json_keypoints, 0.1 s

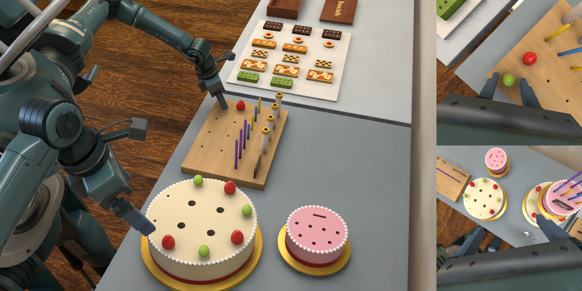R 327 -236 1250, 36 21 -91, 51 -86 0, 110. L 409 531 897, 33 12 -94, 33 -94 -1, 45. Base. Camera 504 -745 1822, -6 75 -66, 100 9 0
{"right": {"points": [283.5, -261.0, 1359.1, 293.7, -179.9, 1249.8, 359.7, -291.9, 1250.2]}, "left": {"points": [368.9, 516.4, 1009.0, 419.4, 500.7, 896.5, 397.7, 562.1, 897.0]}, "base": [0.0, 0.0, 0.000]}

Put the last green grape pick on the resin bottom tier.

{"right": {"points": [283.4, -261.0, 1359.1, 293.6, -179.9, 1249.8, 359.6, -291.9, 1250.2]}, "left": {"points": [370.7, 516.9, 1004.8, 421.3, 501.2, 892.3, 399.5, 562.5, 892.8]}}
